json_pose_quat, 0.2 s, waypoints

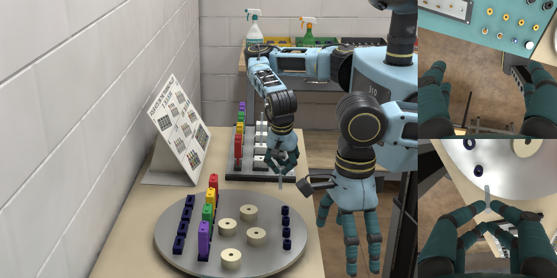R 277 -151 163, -12 -21 -97, 87 -50 0, 4, tips 19 -9 131, 19 11 131, -19 5 130, -19 -6 130. L 358 444 337, 0 0 -100, 0 -100 0, 112, tips 19 66 131, 19 -66 131, -19 -66 131, -19 66 131. Base. Camera 688 1088 843, -14 -90 -42, -99 16 -2
{"right": {"position": [0.277, -0.151, 0.163], "rotation": [0.060, 0.860, 0.496, -0.104], "gripper": 0.004, "thumb": [0.019, -0.009, 0.131], "index": [0.019, 0.011, 0.131], "middle": [-0.019, 0.005, 0.130], "ring": [-0.019, -0.006, 0.130]}, "left": {"position": [0.358, 0.444, 0.337], "rotation": [0.002, 1.000, 0.000, -0.001], "gripper": 0.112, "thumb": [0.019, 0.066, 0.131], "index": [0.019, -0.066, 0.131], "middle": [-0.019, -0.066, 0.131], "ring": [-0.019, 0.066, 0.131]}, "base": [0.000, 0.000, 0.000]}

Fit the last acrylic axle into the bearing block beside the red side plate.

{"right": {"position": [0.305, -0.213, 0.163], "rotation": [0.062, 0.860, 0.496, -0.106], "gripper": 0.000, "thumb": [0.019, 0.002, 0.126], "index": [0.019, -0.006, 0.124], "middle": [-0.019, -0.007, 0.123], "ring": [-0.019, 0.008, 0.123]}, "left": {"position": [0.358, 0.443, 0.338], "rotation": [0.001, 1.000, 0.000, -0.002]}}
